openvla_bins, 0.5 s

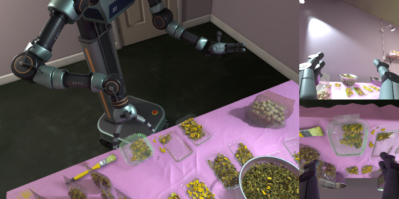R -62 154 929, 29 89 35, 89 -39 26, 126, tips 0 -82 142, 12 80 143, -12 80 143. L 356 -232 1061, 9 21 -97, -99 9 -7, 121, tips 0 69 145, 12 -69 147, -12 -68 147. Camera 1613, -10 -70 -71

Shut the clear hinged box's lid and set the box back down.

128 126 127 125 128 127 255 128 128 128 128 128 128 128 128 128 128 128 128 128 128 128 246 128 128 128 128 128 128 128 128 128
